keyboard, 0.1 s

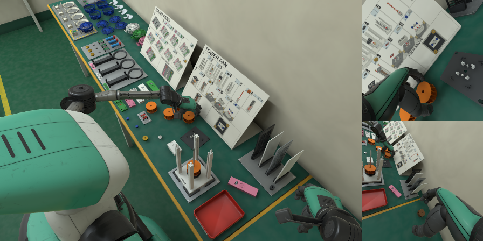R 282 652 204, 0 100 1, 29 -1 96, 66, tips 15 6 124, 24 87 125, 7 87 125, -10 40 66, -21 39 60. L 3 954 773, -4 99 11, -95 0 -31, 66, tips 15 -6 124, 23 -87 126, 6 -88 125, -9 -40 66, -21 -39 60. Base. Camera 985, -3 79 61, 100 4 0

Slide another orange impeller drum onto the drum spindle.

L> x10
